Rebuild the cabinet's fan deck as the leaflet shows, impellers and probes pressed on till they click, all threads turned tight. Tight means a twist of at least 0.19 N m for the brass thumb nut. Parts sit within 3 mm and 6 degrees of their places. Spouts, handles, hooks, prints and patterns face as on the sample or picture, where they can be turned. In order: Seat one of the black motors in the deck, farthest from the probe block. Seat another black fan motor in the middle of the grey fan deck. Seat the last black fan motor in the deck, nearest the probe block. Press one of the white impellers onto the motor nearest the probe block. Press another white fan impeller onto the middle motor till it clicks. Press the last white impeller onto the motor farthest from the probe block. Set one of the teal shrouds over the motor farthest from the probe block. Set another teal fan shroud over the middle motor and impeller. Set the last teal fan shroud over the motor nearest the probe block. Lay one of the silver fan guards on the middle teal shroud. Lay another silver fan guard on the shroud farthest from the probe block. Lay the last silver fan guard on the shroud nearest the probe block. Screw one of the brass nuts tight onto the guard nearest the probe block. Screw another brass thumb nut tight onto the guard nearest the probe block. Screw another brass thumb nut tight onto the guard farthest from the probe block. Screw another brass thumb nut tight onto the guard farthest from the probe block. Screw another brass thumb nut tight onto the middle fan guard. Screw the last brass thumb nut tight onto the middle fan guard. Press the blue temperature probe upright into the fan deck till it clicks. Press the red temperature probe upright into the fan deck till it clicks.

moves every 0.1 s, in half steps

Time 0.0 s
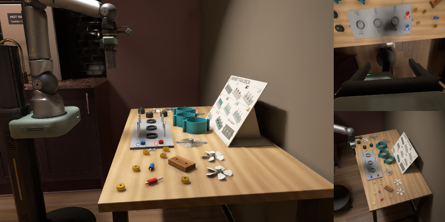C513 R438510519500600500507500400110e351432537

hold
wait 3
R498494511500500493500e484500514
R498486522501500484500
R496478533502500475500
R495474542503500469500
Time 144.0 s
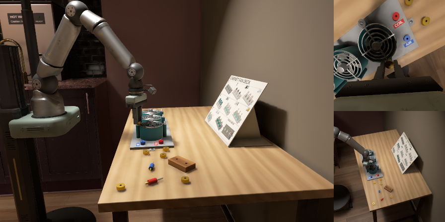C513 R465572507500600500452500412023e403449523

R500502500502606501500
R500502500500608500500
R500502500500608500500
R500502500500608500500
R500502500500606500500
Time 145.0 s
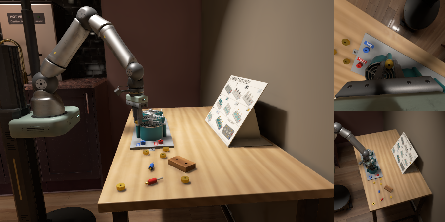C513 R465572507500600500445500584023e408452541

R500502500499606502500
R500502500499608502500
R498502499500608500500
R498502499500606500500
R498502499500600500510e516524546
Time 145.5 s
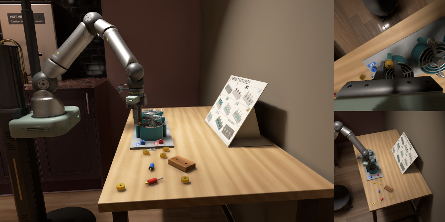C513 R465572507500600500543500591023e411456551

R500502500500562500500
hold
R499500497500502500500
R500500500499492502500
R499500502499454502500
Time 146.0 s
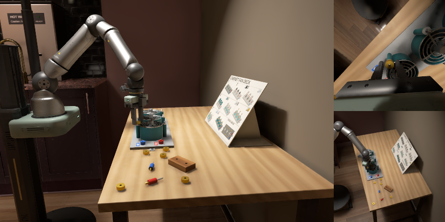C513 R465572507500600500552500585033e413458555

R500500500500414500500
R498500499501396498500
R500500500500392500500
R500500500500392500500
R502500501500392500500
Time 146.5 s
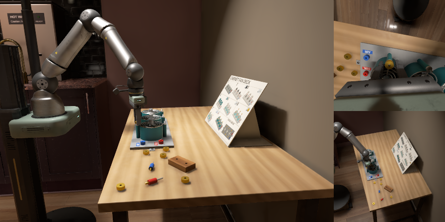C513 R465572506500600500457500590033e410454546

R500500500500394500500
R500500500500394500500
R500500500500392500500
R500500500502392501500
R500500500502394501500
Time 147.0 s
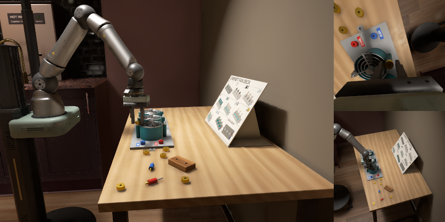C513 R465572507500600500401500510033e407451536

R500500500500392500500
R500500500500392500500
R500500500500394500500
R500500500500394500500
R500500500500392500500
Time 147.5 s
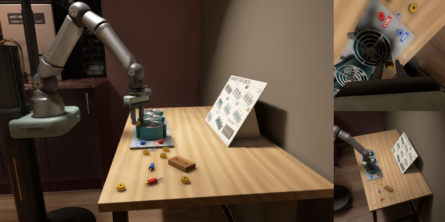C513 R465572507500600500440500420033e404450527

R500500500500392500500
R500500500500394500500
R500500500500394500500
R500500500500392500500
R500500500500392500500
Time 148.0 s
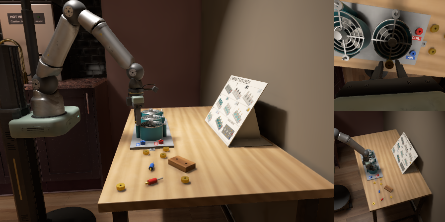C513 R465572507500600500538500408033e402450519

R500500500500394500500
R500500500500394500500
R498500499500392500500
R498500499500392500500
R500500500500394500500
